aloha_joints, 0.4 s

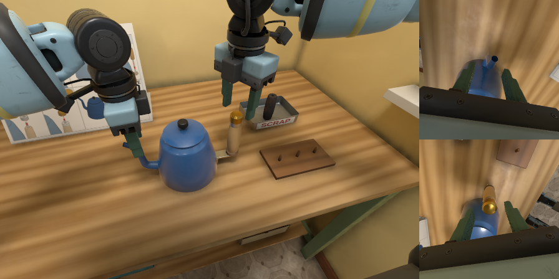R joints 150 33 -108 92 -67 87 116, 543 -170 980, 0 1 -100, -88 -48 0, 56. L joints 131 18 -90 85 99 -94 -19, 545 58 926, -1 0 -100, 100 6 -1, 50. Torso joints 328. Camera 218 -21 1231, 68 -18 -71, -25 -97 0
[2.292, 0.318, -1.571, 1.481, 1.719, -1.637, -0.339, 0.45, 2.616, 0.569, -1.877, 1.600, -1.168, 1.523, 2.028, 0.51, 0.328]

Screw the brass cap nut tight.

[2.410, 0.345, -1.508, 1.501, 1.826, -1.747, -0.321, 0.45, 2.709, 0.619, -1.830, 1.605, -1.104, 1.638, 2.010, 0.51, 0.329]
